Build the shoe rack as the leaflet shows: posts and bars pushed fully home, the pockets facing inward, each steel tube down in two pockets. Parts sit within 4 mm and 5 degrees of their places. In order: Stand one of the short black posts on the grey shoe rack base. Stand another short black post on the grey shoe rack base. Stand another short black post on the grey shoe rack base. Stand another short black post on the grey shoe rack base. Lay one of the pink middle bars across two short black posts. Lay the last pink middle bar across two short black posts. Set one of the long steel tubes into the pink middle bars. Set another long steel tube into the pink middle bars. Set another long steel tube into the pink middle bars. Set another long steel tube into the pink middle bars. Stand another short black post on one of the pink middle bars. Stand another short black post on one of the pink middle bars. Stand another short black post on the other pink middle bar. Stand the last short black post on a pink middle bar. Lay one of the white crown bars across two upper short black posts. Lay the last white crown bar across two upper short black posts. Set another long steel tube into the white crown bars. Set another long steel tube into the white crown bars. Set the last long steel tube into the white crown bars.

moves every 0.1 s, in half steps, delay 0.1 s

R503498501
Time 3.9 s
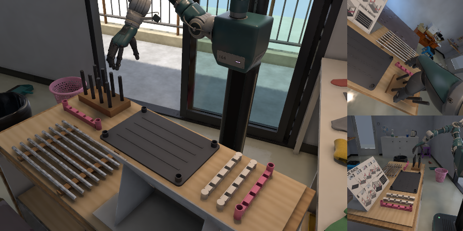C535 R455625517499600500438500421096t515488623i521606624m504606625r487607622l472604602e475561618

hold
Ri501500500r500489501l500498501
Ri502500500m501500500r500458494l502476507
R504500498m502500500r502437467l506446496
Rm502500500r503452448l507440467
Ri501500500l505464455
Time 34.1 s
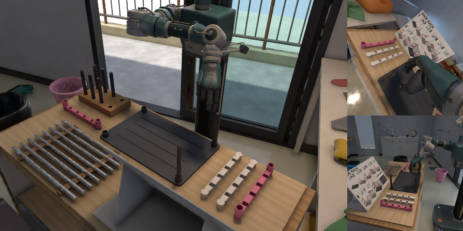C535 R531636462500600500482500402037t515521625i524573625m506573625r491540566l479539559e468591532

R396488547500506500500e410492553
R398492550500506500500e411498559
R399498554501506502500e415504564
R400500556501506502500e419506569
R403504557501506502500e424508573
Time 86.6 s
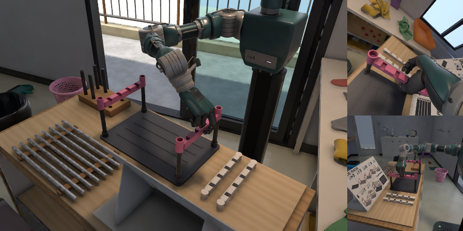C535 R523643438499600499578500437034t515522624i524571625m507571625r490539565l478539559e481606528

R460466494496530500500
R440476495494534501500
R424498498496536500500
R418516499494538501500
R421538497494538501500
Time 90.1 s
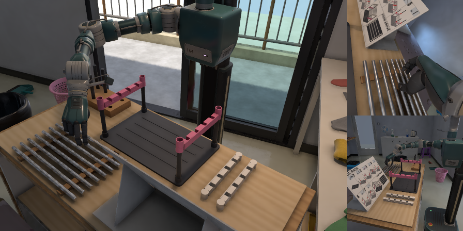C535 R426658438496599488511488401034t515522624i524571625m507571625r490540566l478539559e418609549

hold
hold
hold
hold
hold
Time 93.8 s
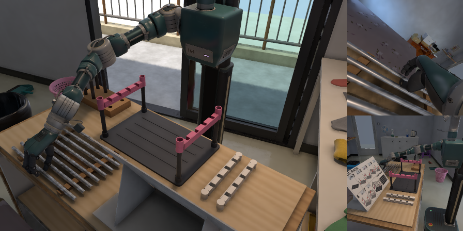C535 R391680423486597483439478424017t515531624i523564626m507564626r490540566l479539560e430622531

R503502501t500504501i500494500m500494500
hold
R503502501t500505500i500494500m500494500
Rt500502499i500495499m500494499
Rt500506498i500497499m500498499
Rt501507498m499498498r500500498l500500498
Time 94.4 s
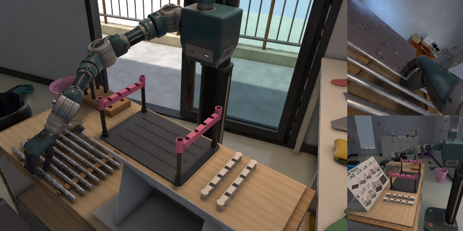C535 R391681423486597483439478424009t515534625i524558626m507558626r490540566l479539560e430623530

Rr500500497
Rm500498499r500500497l501500497
Rr500500497
hold
Ri499497499r500501498l500501498
R503494501
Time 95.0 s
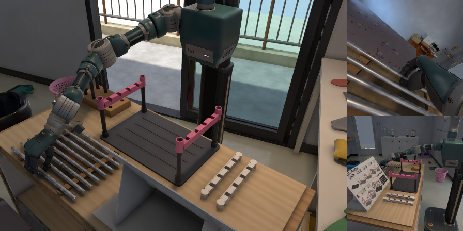C535 R391681423486597483439478424009t515534625i524558626m507559626r490540562l479539556e430623531

R503478501
R506456504
R521436512e479468521
R541426525504500498500
R559420536508500494500
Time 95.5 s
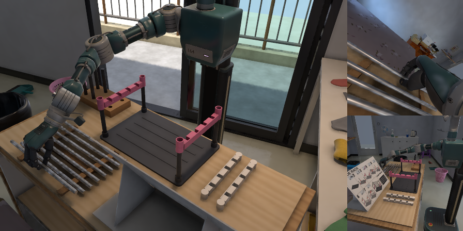C535 R393672425485597483439478424009t515534625i524558626m507559626r490541561l479540555e427619533

R573420543511498490500
R580420544513498490500
R584424547514500491500
R587428545514500491500e489460514
R590432546513500490500e491460513
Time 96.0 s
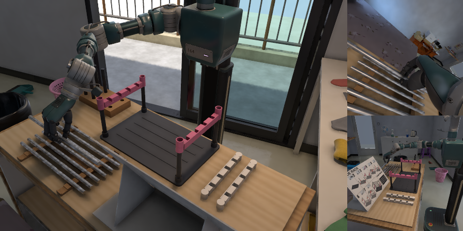C535 R411653436492599491438488423009t515534625i524558626m507559626r490541561l479540555e421610542

R592434545513500490500e494464507
R596438545513500490500e498470501
R598444545513500490500e500468496
R601452546515500489500
R603460547515498489500
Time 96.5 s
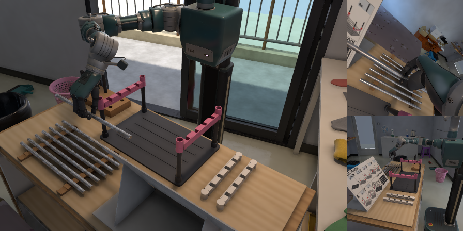C535 R435637448501600501437501422009t515534625i524558626m507559626r490541561l479540555e420601544

R608464547515498489500
R611476548515500489500
R611486549515500489500e514486469
R610494550515500489500e516486468
R608502551515500489500
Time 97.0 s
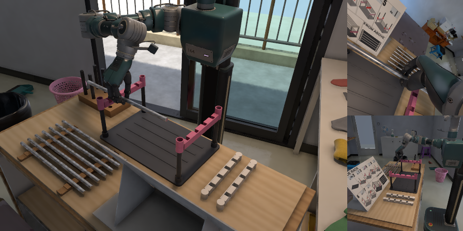C535 R462631460510599512438515423009t515534625i524558626m507559626r490541561l479540555e422597539

R609512553515500489500
R609514553515498489500e521480464
R605518555515498489500e521474466
R598518554515500489500e524466467
R578518545514500491500e519476474
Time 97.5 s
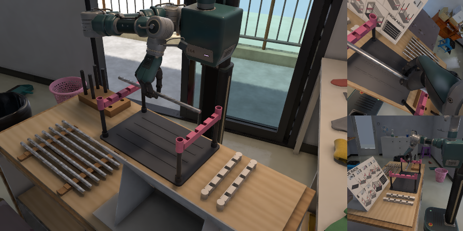C535 R488634474518596523440529425009t515534625i524558626m507559626r490541561l479540555e427592530

R555510532510500493500
R533506518506500495500
R519502509505500496500
R511500504
hold
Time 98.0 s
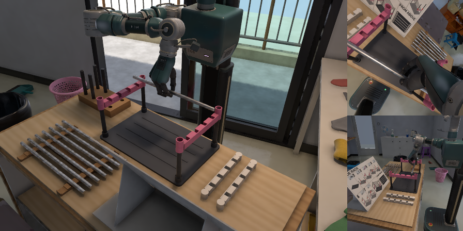C535 R498637480523593529442537428009t515534625i524558626m507559626r490541561l479540555e430590525

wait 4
R504500498
hold
hold
hold
R501510497503502505500
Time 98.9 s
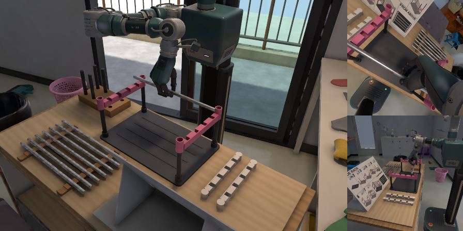C535 R499637479523593529442537428009t515534625i524558626m507559626r490541561l479540555e430590525

R500522496506504508500
R502524495
R504520498502500504500
R503514501501500502500
R503512501
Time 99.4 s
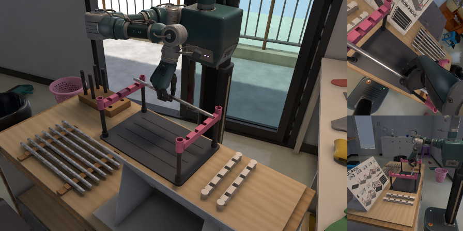C535 R498641479520593532439537430009t515534625i524558626m507559626r490541561l479540555e432591522

R505506497
R509504496
R509504496
R506508499496500497500
R503508501
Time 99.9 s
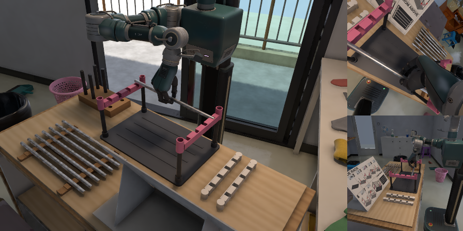C535 R499643478520593532439537430009t515534625i524558626m507559626r490541561l479540555e433592521

R499510503496500497500
R501510502498500496500
R501510502498500496500
hold
hold
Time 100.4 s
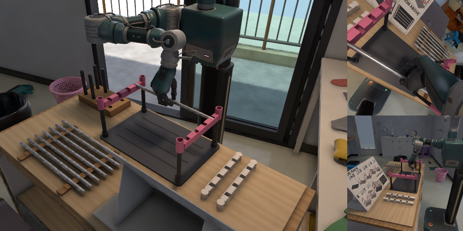C535 R499646478523593529440537429009t515534625i524558626m507559626r490541561l479540555e431595523

hold
R503500501t500504499
Rt500501500i500499500m500499500
Rt500499500i500501500m500501500
Rt500499500i500501500m500502500
Rt500498500i500502500m500502500
Rt500498500i500503500m500503500
Rt500496500i500505500m500504500r500500501l500500501
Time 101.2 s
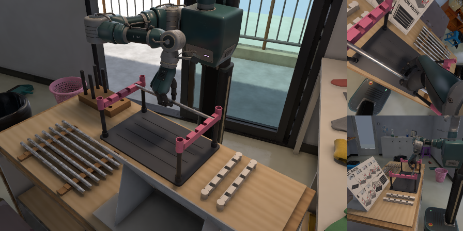C535 R499646478523593529440537429013t515533625i524560626m507561626r490541561l479540555e431595523

Rt500497500r500500502l500499502
Rt500499500i500502500r500499503l501499503
Rr500499503l501499503
Rm500500499r500500502l500500502
R501490497r500500502l500500502
